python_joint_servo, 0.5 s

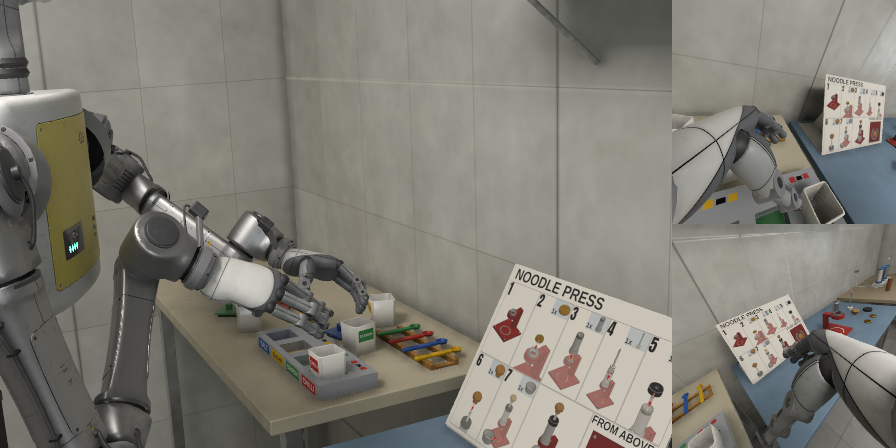R joints 14 2 -72 133 -39 -105 108, 405 73 222, 41 59 -69, 82 -57 0, 104, tips 9 -10 133, 25 112 135, 6 113 135, -11 113 131. L joints -18 76 -25 119 -2 -8 122, 478 372 130, 25 -70 -67, -95 -32 -1, 86, tips 10 0 134, 25 -102 135, 6 -102 135, -11 -102 131. Torso joints 791. Base. Camera 464 -1138 612, 1 98 -21, 100 -3 -6
right.servo_j([0.246, 0.042, -1.251, 2.320, -0.687, -1.838, 1.891])
right.gripper.move(0.104)
right.move_thumb(0.009, -0.010, 0.133)
right.move_index(0.025, 0.112, 0.135)
right.move_middle(0.006, 0.113, 0.135)
right.move_ring(-0.011, 0.113, 0.131)
left.servo_j([-0.306, 1.325, -0.430, 2.069, -0.035, -0.131, 2.130])
left.gripper.move(0.086)
left.move_thumb(0.010, 0.000, 0.134)
left.move_index(0.025, -0.102, 0.135)
left.move_middle(0.006, -0.102, 0.135)
left.move_ring(-0.011, -0.102, 0.131)
torso.move(0.791)
base.move(0.000, 0.000, 0.000)

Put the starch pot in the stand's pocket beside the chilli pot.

right.servo_j([0.246, 0.042, -1.250, 2.319, -0.687, -1.838, 1.891])
right.move_middle(0.007, 0.113, 0.135)
left.servo_j([-0.370, 1.138, -0.337, 2.191, -0.143, -0.575, 2.244])
left.gripper.move(0.085)
left.move_thumb(0.010, -0.001, 0.133)
